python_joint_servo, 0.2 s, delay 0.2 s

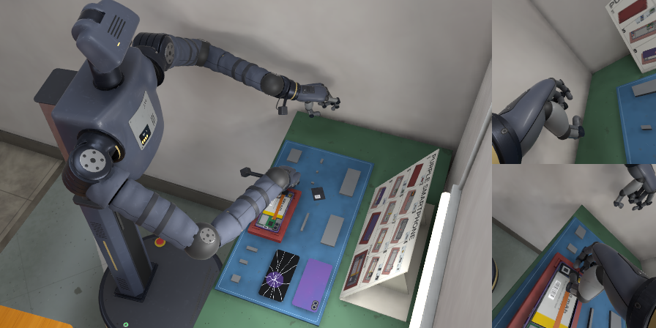R joints 59 9 -87 76 76 -46 -25, 475 124 45, 0 0 -100, 7 100 0, 4, tips 18 33 106, 18 61 108, 6 44 74, -10 40 66, -22 39 60. L joints 5 52 -15 111 1 -53 56, 568 396 150, 42 15 -89, -87 -22 -45, 23, tips 16 -20 106, 17 -73 108, 7 -43 74, -10 -40 66, -21 -39 59. Torso joints 824. Camera 719 -955 1548, -20 60 -78, 96 26 -5
right.servo_j([1.035, 0.160, -1.515, 1.322, 1.328, -0.810, -0.437])
right.gripper.move(0.004)
right.move_thumb(0.018, 0.033, 0.106)
right.move_index(0.018, 0.061, 0.108)
right.move_middle(0.006, 0.044, 0.074)
right.move_ring(-0.010, 0.040, 0.066)
right.move_little(-0.022, 0.039, 0.060)
left.servo_j([0.084, 0.899, -0.269, 1.943, 0.023, -0.917, 0.971])
left.gripper.move(0.023)
left.move_thumb(0.016, -0.020, 0.106)
left.move_index(0.017, -0.073, 0.108)
left.move_middle(0.007, -0.043, 0.074)
left.move_ring(-0.010, -0.040, 0.066)
left.move_little(-0.021, -0.039, 0.059)
torso.move(0.824)

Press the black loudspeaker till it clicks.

right.servo_j([1.025, 0.155, -1.519, 1.315, 1.305, -0.796, -0.410])
right.gripper.move(0.012)
right.move_thumb(0.018, 0.028, 0.106)
right.move_index(0.017, 0.066, 0.108)
right.move_middle(0.006, 0.043, 0.074)
right.move_little(-0.021, 0.039, 0.060)
left.move_middle(0.006, -0.043, 0.073)
left.move_ring(-0.010, -0.041, 0.065)
left.move_little(-0.021, -0.039, 0.060)
